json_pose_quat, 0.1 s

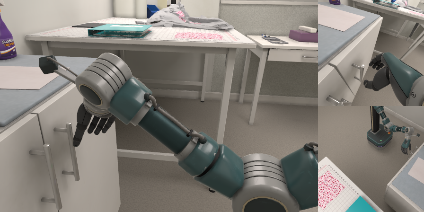R 693 -350 787, 43 2 -90, 5 -100 1, 48, tips 15 15 124, 21 79 125, 4 79 125, -12 79 122, -27 80 109. Camera 456 111 1079, 11 -91 -41, -99 -12 2
{"arm": {"position": [0.693, -0.350, 0.787], "rotation": [0.003, -0.975, -0.026, -0.221], "gripper": 0.048, "thumb": [0.015, 0.015, 0.124], "index": [0.021, 0.079, 0.125], "middle": [0.004, 0.079, 0.125], "ring": [-0.012, 0.079, 0.122], "little": [-0.027, 0.080, 0.109]}}

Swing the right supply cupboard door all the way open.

{"arm": {"position": [0.714, -0.348, 0.772], "rotation": [0.005, -0.975, -0.028, -0.222], "gripper": 0.040, "thumb": [0.015, 0.020, 0.124], "index": [0.021, 0.074, 0.125], "middle": [0.004, 0.075, 0.125], "ring": [-0.012, 0.074, 0.122], "little": [-0.027, 0.074, 0.109]}}
